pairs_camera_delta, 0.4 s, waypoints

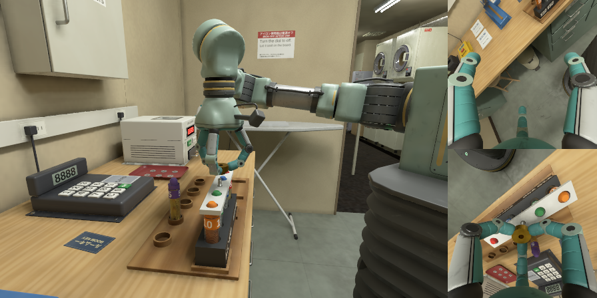R -8 46 487, 1 97 24, -96 7 -26, 24, tips 0 -21 132, 17 9 132, -17 10 132. L 263 24 78, -68 60 43, 41 -17 90, 142, tips 0 82 147, 71 -41 147, -71 -41 147. Base. Camera 308, 0 -97 -23

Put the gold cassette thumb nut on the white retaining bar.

R: position x=-1 y=+3 z=-1 rotation rx=-0.2 ry=-0.2 rz=+0.1 grip=-15 thumb thumb_x=+0 thumb_y=+6 thumb_z=-3 index index_x=-6 index_y=-6 index_z=-4 middle middle_x=+7 middle_y=-7 middle_z=-5 | L: position x=+0 y=+0 z=+1 rotation rx=-0.1 ry=+0.0 rz=+0.0 | base forward=+0 left=+0 turn_left=+0.0
